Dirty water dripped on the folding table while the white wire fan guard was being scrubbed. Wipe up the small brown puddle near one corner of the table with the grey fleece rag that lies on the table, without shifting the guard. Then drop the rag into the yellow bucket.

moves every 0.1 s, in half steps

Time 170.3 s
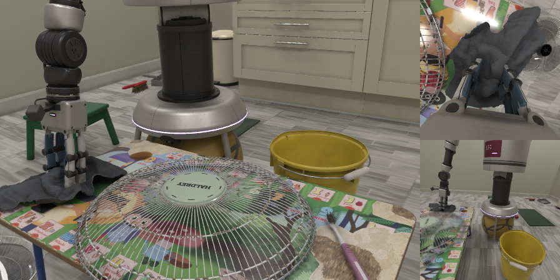C522 R422592434491598484413500549040e445455475

R501506502500500500490
R501506502500500500490
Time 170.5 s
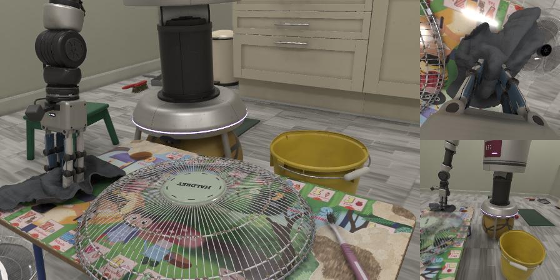C522 R422592434491598484413500549032e445455475

R501506502500500500490
R499506503500500500490
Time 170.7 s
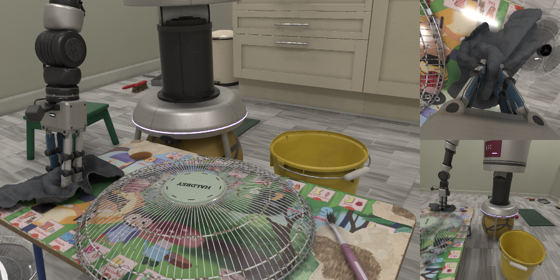C522 R422592434491598484413500548023e445455475

R501506502498500501490
R501506502498500501490
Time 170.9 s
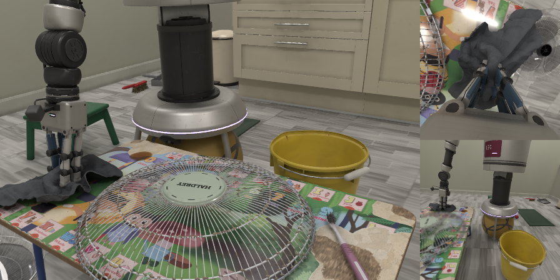C522 R422592434491598484413500549012e445455475

R501504502500500500493
R501504502500500500495
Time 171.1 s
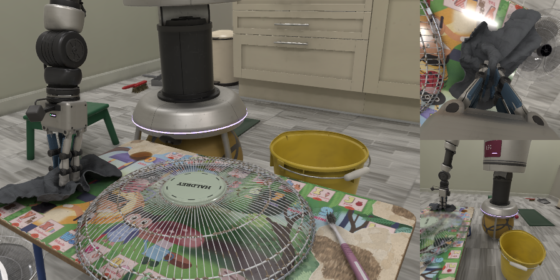C522 R422592434491598484413500549007e445455475

hold
R502492503502500499500
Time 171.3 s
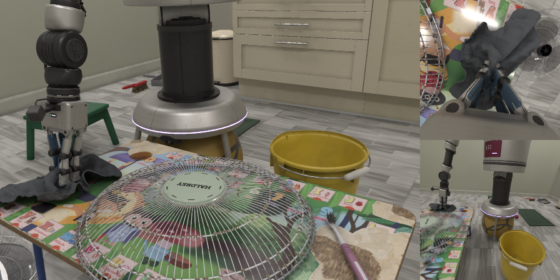C522 R422592434491598484413500549006e445455475

R504476507505500497500
R510450512508500495500
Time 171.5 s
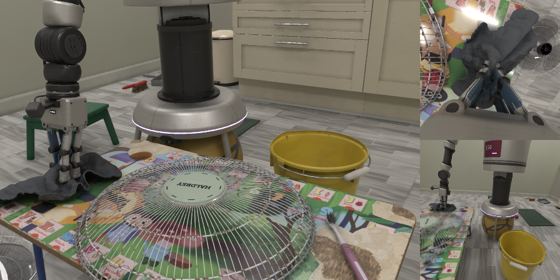C522 R423589435492599486413500549006e444452473

R520426520513498494500
R535420532516496492500
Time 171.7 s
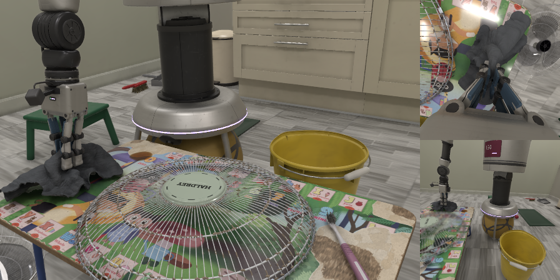C522 R425582437494599490412500548006e442444470

R551430548519494490500
R564454565521494489500
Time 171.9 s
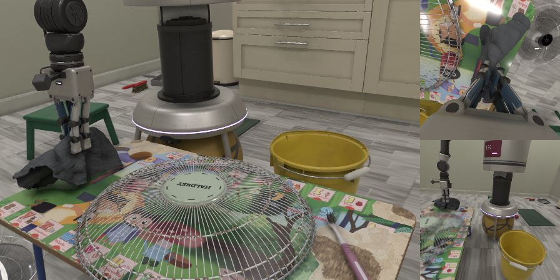C522 R430575442498600496411500546006e442434466

R572476573521492489500
R577492577521490489500
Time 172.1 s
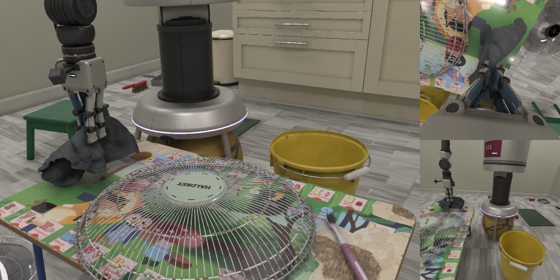C522 R437574449501600502410500544006e443430464

R578500578519490490500
R574506576519490492500
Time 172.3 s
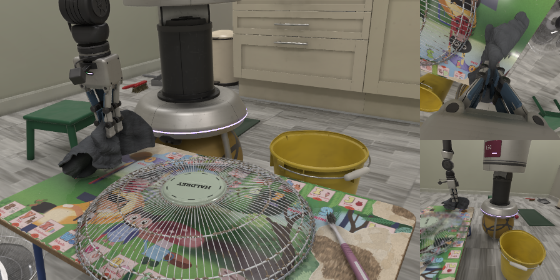C522 R445574457504600509409500541006e446429462

R568516570517488493500
R556538556513490494500
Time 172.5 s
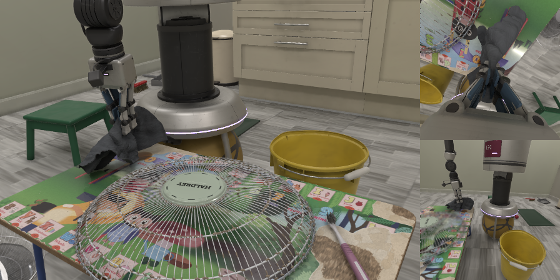C522 R451576464505599515407499537006e449430461

R536562536507494496500
R518572520502496499500
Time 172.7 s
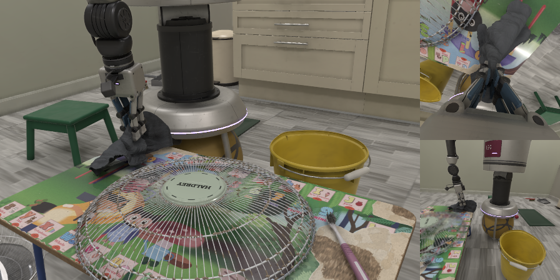C522 R454582467506598517407500536006e452435462

R507562507497498499500
R502548503496498501500
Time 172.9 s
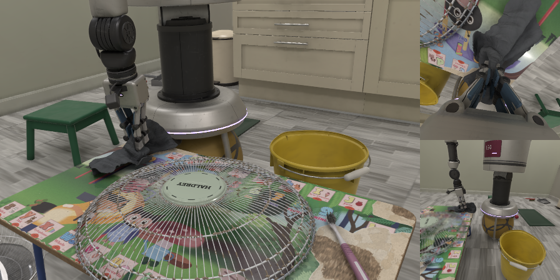C522 R454587467506598516406500535006e453442464

R500536500
R500526500
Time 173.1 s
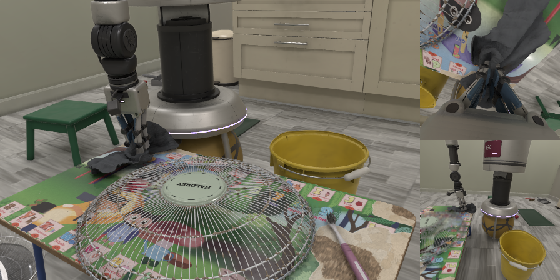C522 R454591467506599515406500535006e453446465

R500512500498500501500
R500506500
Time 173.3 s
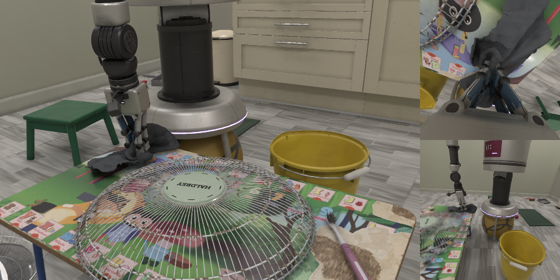C522 R454592468506599515406500535006e454447466

hold
hold
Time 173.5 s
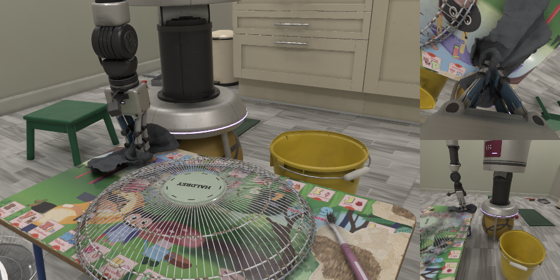C522 R455592468506599514406500535006e454447466

hold
R493506486497500502500
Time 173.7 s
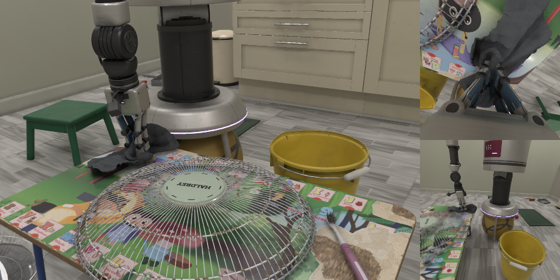C522 R454592468506599514406500535006e454447466

R481506472492502503500
R468506466491506504500
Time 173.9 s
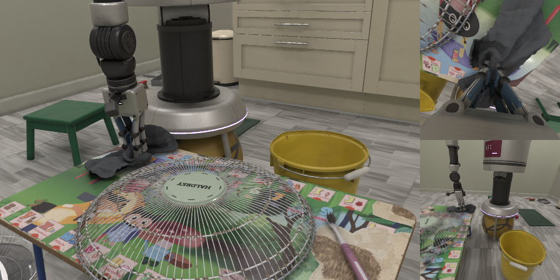C522 R453592465505599512407500536006e453447466

R460504476492510503500
R476504506500508500500
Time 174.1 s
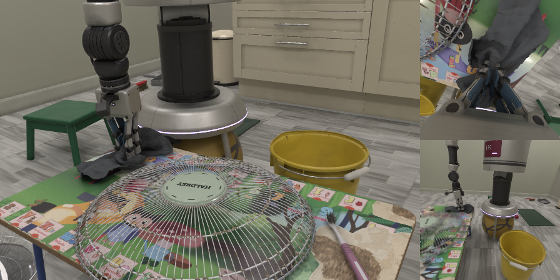C522 R450592463505599510407501538006e451447467

R500504536506504498500
R525504553511498498500
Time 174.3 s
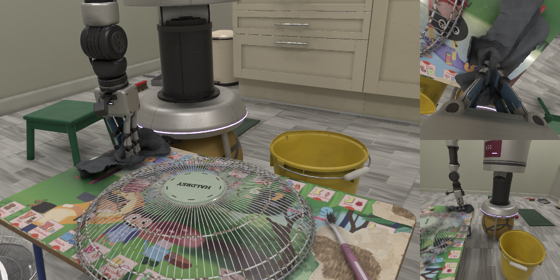C522 R449592467506599512408500539006e450447468

R542504554512494497500
R555504540511488495500
